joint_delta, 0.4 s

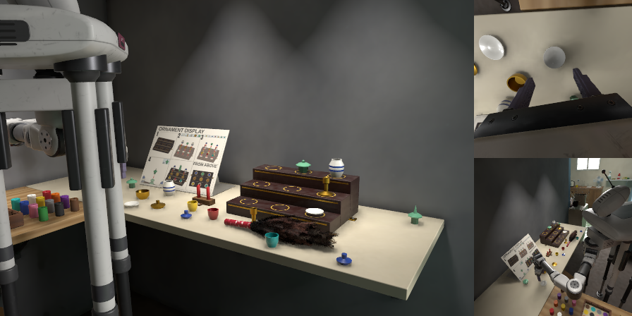R joints -47 89 89 119 90 91 143, 659 -89 99, 0 0 -100, 57 82 0, 75. Torso joints 639. Base. Camera -1023 -320 485, 97 -17 -20, -17 -98 -2

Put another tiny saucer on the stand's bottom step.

R473481538518536476612500 B500500500
